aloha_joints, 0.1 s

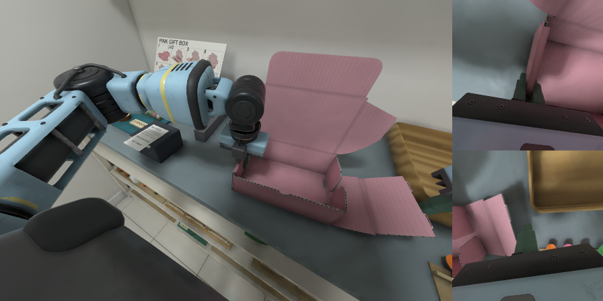R joints 126 54 -82 103 91 -90 45, 545 -273 65, 14 10 -99, 9 -99 -8, 0. L joints 131 35 -92 110 90 -90 80, 502 134 40, 13 2 -99, 9 -100 -1, 9. Torso joints 317. Base. Head 27 43. Camera 215 38 372, 65 34 -68, 46 -89 0
[2.287, 0.611, -1.603, 1.918, 1.562, -1.562, 1.394, 0.08, 2.194, 0.944, -1.426, 1.803, 1.594, -1.578, 0.778, 0.00, 0.317, 0.000, 0.000, 0.000, 0.479, 0.755]

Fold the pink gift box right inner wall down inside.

[2.283, 0.607, -1.609, 1.915, 1.558, -1.562, 1.388, 0.04, 2.163, 0.949, -1.433, 1.815, 1.570, -1.550, 0.780, 0.00, 0.317, 0.000, 0.000, 0.000, 0.479, 0.755]
